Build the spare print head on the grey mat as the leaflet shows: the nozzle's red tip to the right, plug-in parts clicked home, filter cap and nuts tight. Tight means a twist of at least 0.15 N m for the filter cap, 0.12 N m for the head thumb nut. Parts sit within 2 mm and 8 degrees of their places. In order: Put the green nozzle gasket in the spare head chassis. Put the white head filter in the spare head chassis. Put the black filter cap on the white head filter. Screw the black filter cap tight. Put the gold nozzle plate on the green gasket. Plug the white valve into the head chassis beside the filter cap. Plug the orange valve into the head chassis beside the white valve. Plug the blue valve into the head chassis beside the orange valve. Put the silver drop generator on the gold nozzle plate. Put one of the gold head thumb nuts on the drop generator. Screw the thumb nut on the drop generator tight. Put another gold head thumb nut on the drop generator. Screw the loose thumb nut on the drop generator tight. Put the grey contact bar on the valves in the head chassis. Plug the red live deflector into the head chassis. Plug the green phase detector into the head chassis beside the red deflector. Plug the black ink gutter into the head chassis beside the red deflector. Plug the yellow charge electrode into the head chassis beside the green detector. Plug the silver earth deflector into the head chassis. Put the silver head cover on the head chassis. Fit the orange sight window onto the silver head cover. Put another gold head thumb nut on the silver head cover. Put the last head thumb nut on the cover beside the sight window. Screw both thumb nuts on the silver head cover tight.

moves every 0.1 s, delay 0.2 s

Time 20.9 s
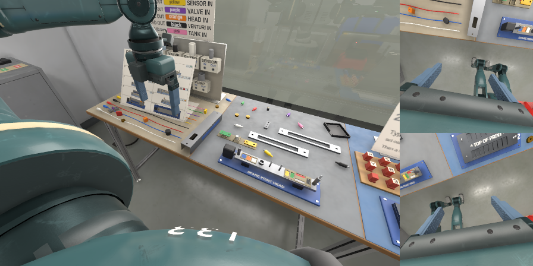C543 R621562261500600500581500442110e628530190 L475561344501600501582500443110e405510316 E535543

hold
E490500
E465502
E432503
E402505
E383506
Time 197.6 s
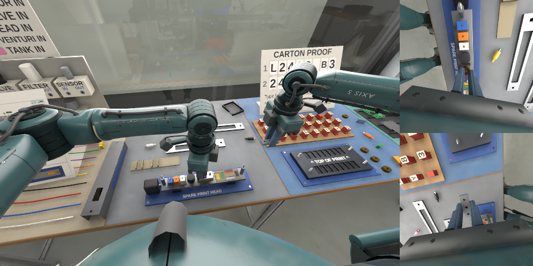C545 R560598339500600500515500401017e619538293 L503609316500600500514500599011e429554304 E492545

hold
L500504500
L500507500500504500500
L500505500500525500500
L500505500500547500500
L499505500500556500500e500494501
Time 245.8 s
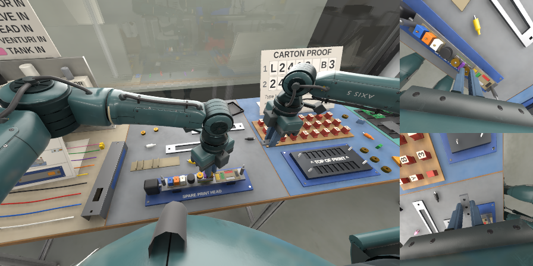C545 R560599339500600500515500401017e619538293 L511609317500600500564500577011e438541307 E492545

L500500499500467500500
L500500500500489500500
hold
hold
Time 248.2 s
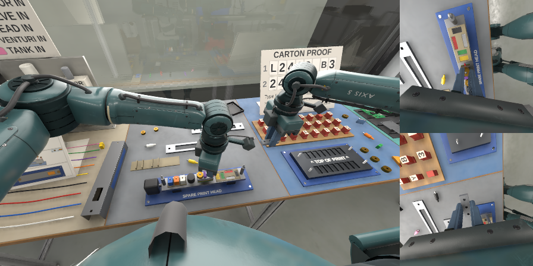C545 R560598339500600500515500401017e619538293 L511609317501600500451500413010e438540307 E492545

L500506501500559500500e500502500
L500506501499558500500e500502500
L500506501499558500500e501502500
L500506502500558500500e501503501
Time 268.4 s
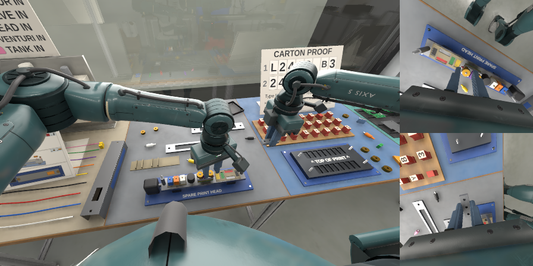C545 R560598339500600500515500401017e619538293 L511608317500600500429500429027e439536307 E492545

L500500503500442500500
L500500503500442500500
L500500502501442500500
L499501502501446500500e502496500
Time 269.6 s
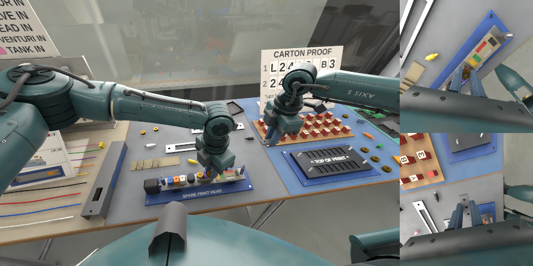C545 R560598339500600500515500401017e619538293 L512611318500600500559500419018e440537307 E492545

L500500500500500500492
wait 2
L500500500500509500500
L500500500500518500500
L500500500500520500500
L500500500500520500500
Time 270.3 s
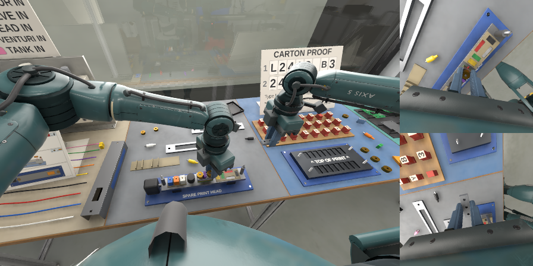C545 R560598339500600500515500401017e619538293 L512611318500600500548500412018e440537307 E492545

L500500500500493500500
hold
hold
L500500500500500500500
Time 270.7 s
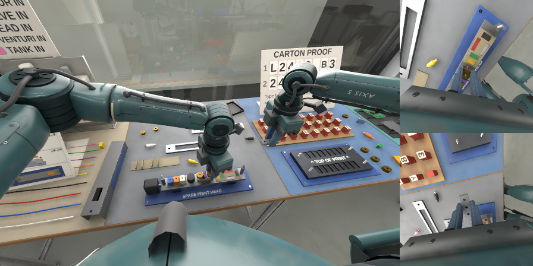C545 R560598339500600500515500401017e619538293 L512611318500600500546500411018e440538307 E492545

hold
L500500500500506500500
L500500499500519500500
L500500499500523500500e501498500
L500500500500513500500
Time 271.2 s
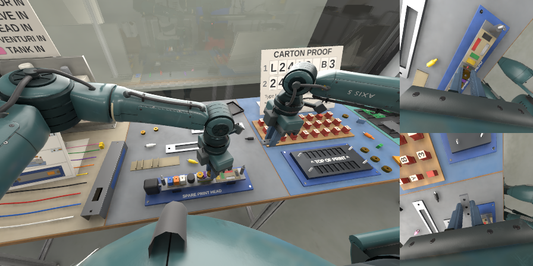C545 R560598339500600500515500401017e619538293 L512611318500600500535500406018e440538307 E492545

L500500500
hold
L500500500500501500500
L500500500500501500510
L500500500500501500509
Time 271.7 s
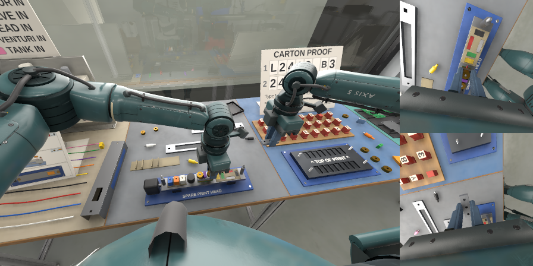C545 R560598339500600500515500401017e619538293 L512611318500600500524500403018e440537307 E492545

hold
hold
L500492500
L500478500500499500500
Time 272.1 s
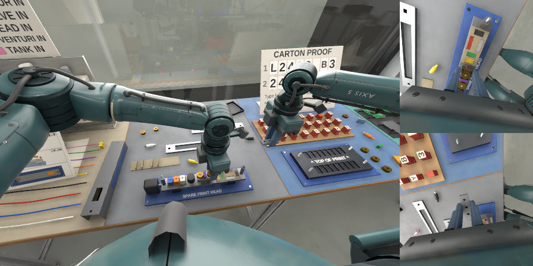C545 R560598339500600500515500401017e619538293 L512611317500600500524500403027e440537307 E492545

L492469499500498500500
L475471495500497500500
L457478492500496500500e459483491
L444489490499495500500e446487485
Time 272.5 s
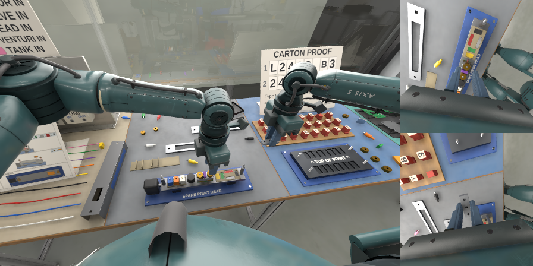C545 R560598339500600500515500401017e619538293 L507600317500600500526500404027e433531306 E492545

L437495489499495500500
L435496488500495501500
L433496487500495501500
L433497487499496500500e442499458
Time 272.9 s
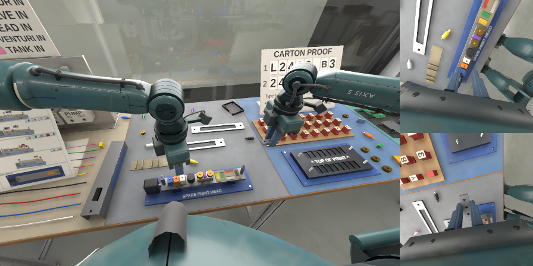C545 R560598339500600500515500401017e619538293 L477595311500600501534501406027e408527296 E492545

L434497488499496500500
L434497488499495501500
L434497487499495501500
L434496488499495501500
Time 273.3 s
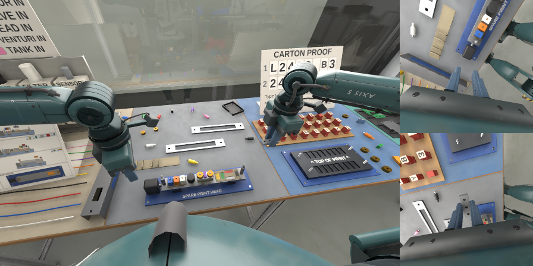C545 R560598339500600500515500401017e619538293 L451594307501600500540500408027e383529275 E492545

L434497488499495501500
L434499488500496500500
L433502488500496500500
L433505488499495501500
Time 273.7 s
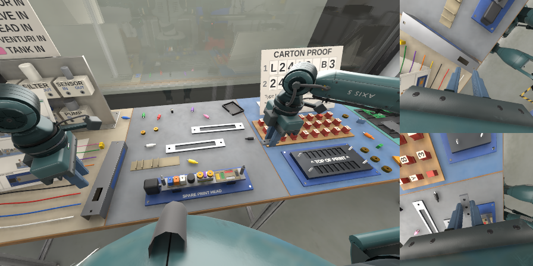C545 R560598339500600500515500401017e619538293 L418593301501600501547500412027e369534247 E492545

L434508488499495501500
L434510488500495501500
L434512488500495501500
L435512489500495501500
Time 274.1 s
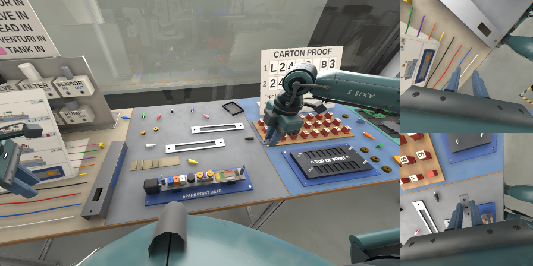C545 R560598339500600500515500401017e619538293 L392596296501600500553500415027e367540225 E492545

L434512489500495501500
L434512488499496501500e502506488
L434512488499496500497e502505495
L434512489500495500500
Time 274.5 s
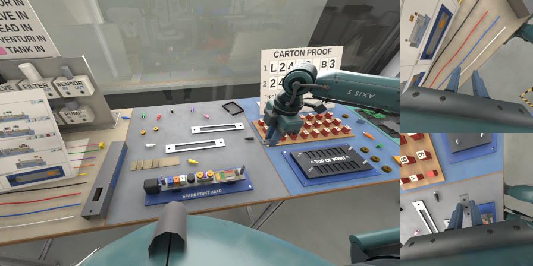C545 R560598339500600500515500401017e619538293 L360600290501600500559499420027e368542216 E492545

L435512489500495501500
L434513488500495501500
L437512489500495501500
L442512491500496501500e497495527
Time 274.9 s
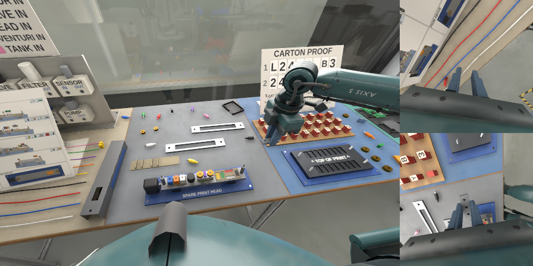C545 R560597339500600500515500401017e619538293 L335605285501600500565499424024e368542219 E492545

L457514493500497502500e498495526
L476518496e499498518
L490517499e500501511
L497511500e500501505
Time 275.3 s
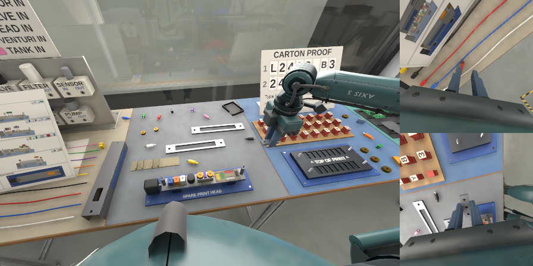C545 R560599339500600500515500401017e619539293 L316613282500600500568500427024e367542229 E492545

L499505500500500500500
hold
hold
hold
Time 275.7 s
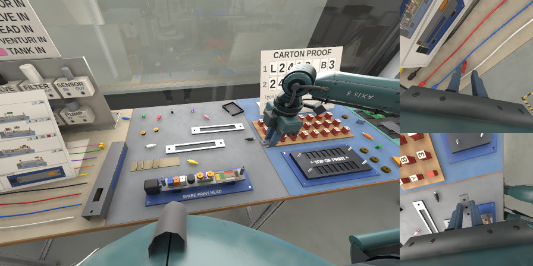C545 R560599339500600500515500401017e619539293 L315616282500600500568500427024e367542231 E492545

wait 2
L498510501
L495521501500501500500
L496522501
L499517501
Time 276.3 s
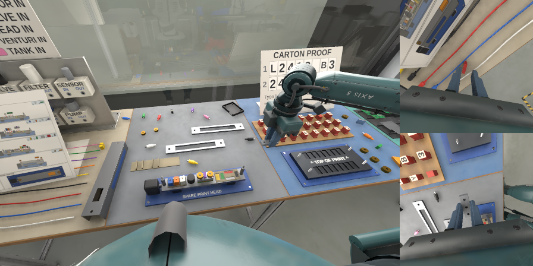C545 R560599339500600500515500401017e619539293 L315619282500600500568500427024e367543234 E492545

L500510500
hold
hold
L500499500500500500476
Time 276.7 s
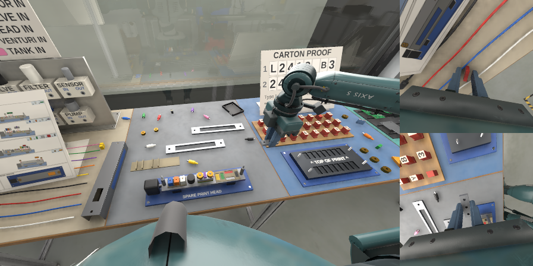C545 R560599339500600500515500401017e619539293 L314626282500600500568500426024e367545236 E492545

hold
L500500500
hold
hold
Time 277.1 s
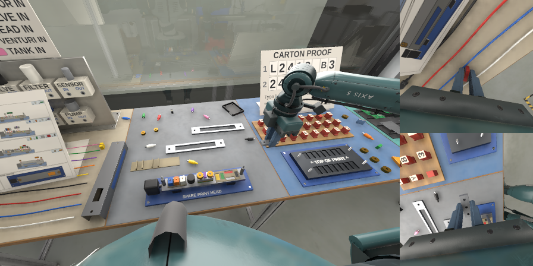C545 R560599339500600500515500401017e619539293 L314625282500600500568500426008e367545236 E492545

hold
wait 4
R485500495 L500484500
R468499489 L501468500500501500500
R454499484 L506461501500504500500
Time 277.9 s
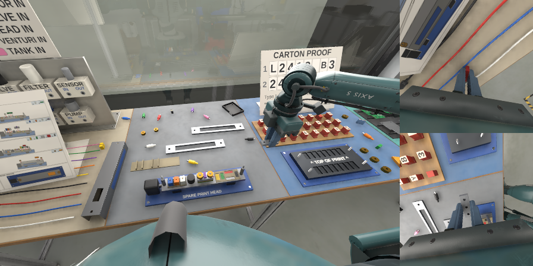C545 R558599338500600500514500401017e618539294 L314623282500600500568500426007e367544235 E492545

R443499480 L514461503500506500500
R439499479e461496533 L531474506500507500500
R439499478 L547488508499508500500
R439499478 L554494509499509499500
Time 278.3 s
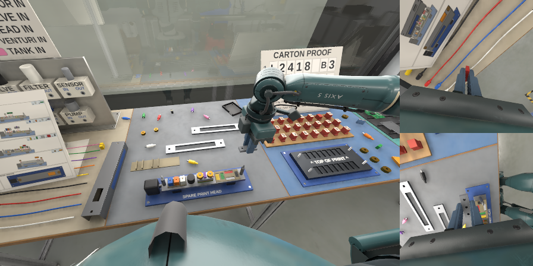C545 R534599330500600500515500401017e605538307 L322607284499600500561501421007e367541225 E492545

R439499479 L556495510500509499500
R438499479 L556496509500508499500
R440500479 L556496509500508499500
R446501482e445497511 L556496510500508499500
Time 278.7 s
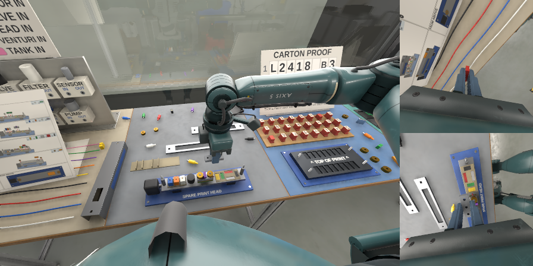C545 R506598320501600500515500401017e581538320 L346604288499600500550501414007e368542216 E492545

R455504485e454500506 L556496510500508499500
R470512489e470508503 L556495509499508499500
R483520494e482511501 L557495510499509499500e498499513
R493523498 L557496510500509499500
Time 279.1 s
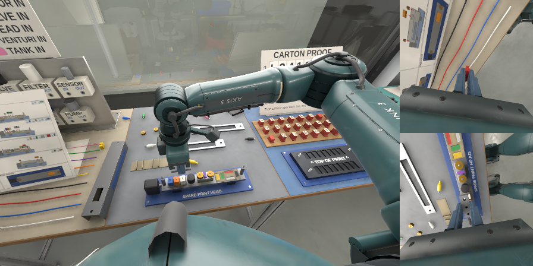C545 R487601313501600500514500401017e560540323 L370603292499600500540501408007e368542217 E492545

R498518500 L555496510500508499500
R500511500 L555495509500508499500
R500506500e500502501 L555495509500508499500e499493533
Re500500501 L552495509500508499500e502492537
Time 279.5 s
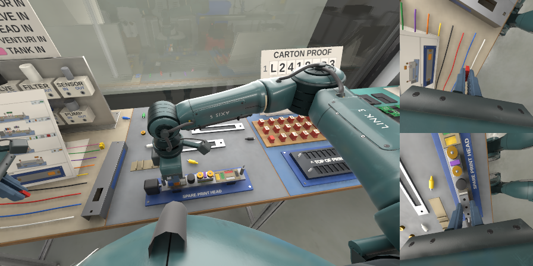C545 R485609313500600500514500401017e558543323 L395600296499600500527501404007e367541227 E492545

L549496509500508499500e503492537
L539497507500506500500
L527497504500504500500
L514499502
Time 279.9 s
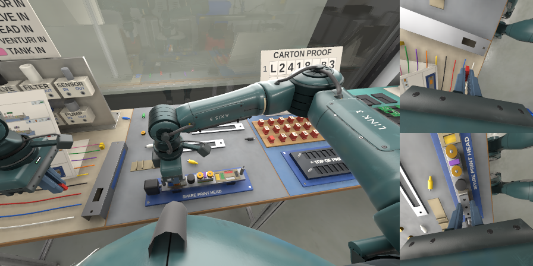C545 R485609313500600500515500401017e558543323 L416598300499600500516500401007e368538243 E492545

hold
hold
hold
hold
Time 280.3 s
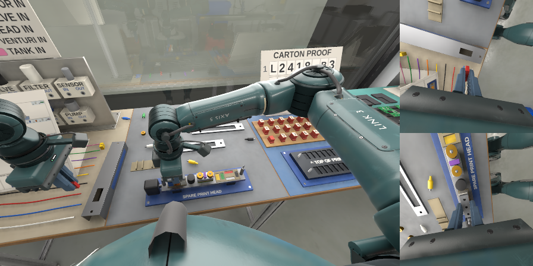C545 R485609313500600500515500401017e558543323 L420598301500600500515500401007e369537246 E492545

R501500501
R501500502
hold
hold
hold
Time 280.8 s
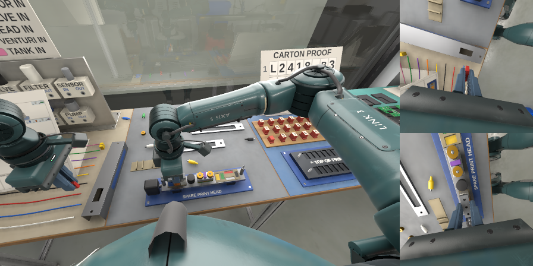C545 R485609313500600500514500401017e558543323 L419598301500600500515500401007e369537246 E492545

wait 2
R500501500500499500500
R499502500
R499504500
R500505500
R500505500
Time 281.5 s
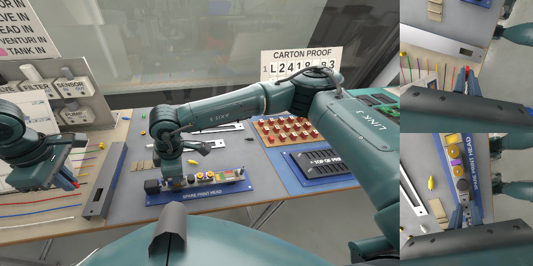C545 R485611313500600500515500401017e558544323 L419598301500600500515500401007e369537246 E492545

R500504500501500500500
R500503500
hold
hold
